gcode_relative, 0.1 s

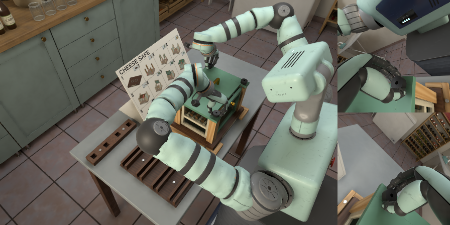R 522 -256 212, 0 1 -100, -9 -100 -1, 20, tips 11 22 104, 20 55 105, 5 55 105. L 354 -23 214, 0 1 -100, 76 64 0, 20, tips 13 -23 104, 21 -55 106, 6 -55 105. Base. Camera 127 565 917, 40 -52 -76, -79 -61 0

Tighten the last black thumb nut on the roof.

T1 G91 G1 X-0.4 Y-0.5 Z0.2 A-0.1 B-0.1 C-11.6 S5.1
T2 G91 G1 X-0.1 Y-0.3 Z0.1 A-0.1 B0.1 C-11.6 S5.1
